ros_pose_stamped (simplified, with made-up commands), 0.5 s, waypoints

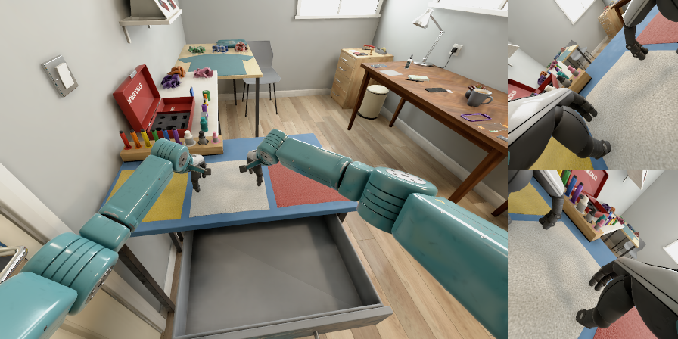R 669 -91 880, 0 -1 -100, 99 17 0, 50, tips 15 15 124, 22 79 125, 4 79 125. L 671 100 879, 0 0 -100, -98 18 0, 51, tips 15 -14 125, 21 -80 125, 4 -79 125. Base. Head -8 42. Camera 143 -12 1392, 73 -10 -67, -14 -99 0
right_pose: {position: {x: 0.6691, y: -0.0909, z: 0.8796}, orientation: {x: 0.644, y: 0.765, z: -0.002, w: 0.002}}
right_gripper: {position: 0.0495}
right_thumb: {thumb_x: 0.0147, thumb_y: 0.0145, thumb_z: 0.1242}
right_index: {index_x: 0.0215, index_y: 0.0786, index_z: 0.1251}
right_middle: {middle_x: 0.0041, middle_y: 0.0794, middle_z: 0.1251}
left_pose: {position: {x: 0.6710, y: 0.1002, z: 0.8793}, orientation: {x: -0.641, y: 0.767, z: 0.002, w: 0.000}}
left_gripper: {position: 0.0507}
left_thumb: {thumb_x: 0.0151, thumb_y: -0.0139, thumb_z: 0.1245}
left_index: {index_x: 0.0211, index_y: -0.0800, index_z: 0.1254}
left_middle: {middle_x: 0.0041, middle_y: -0.0794, middle_z: 0.1254}
base: {forward: 0.0000, left: 0.0000, turn_left: 0.000}
head: {pan: -0.140, tilt: 0.735}

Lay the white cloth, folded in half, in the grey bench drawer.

right_pose: {position: {x: 0.6685, y: -0.0920, z: 0.8653}, orientation: {x: 0.643, y: 0.766, z: -0.002, w: 0.003}}
right_gripper: {position: 0.0497}
right_thumb: {thumb_x: 0.0148, thumb_y: 0.0143, thumb_z: 0.1242}
right_index: {index_x: 0.0215, index_y: 0.0781, index_z: 0.1251}
right_middle: {middle_x: 0.0041, middle_y: 0.0796, middle_z: 0.1251}
left_pose: {position: {x: 0.6710, y: 0.0984, z: 0.8652}, orientation: {x: -0.640, y: 0.769, z: 0.001, w: 0.001}}
left_gripper: {position: 0.0509}
left_thumb: {thumb_x: 0.0152, thumb_y: -0.0137, thumb_z: 0.1245}
left_index: {index_x: 0.0211, index_y: -0.0796, index_z: 0.1254}
left_middle: {middle_x: 0.0041, middle_y: -0.0792, middle_z: 0.1254}
base: {forward: -0.0002, left: 0.0000, turn_left: 0.000}
head: {pan: -0.143, tilt: 0.734}
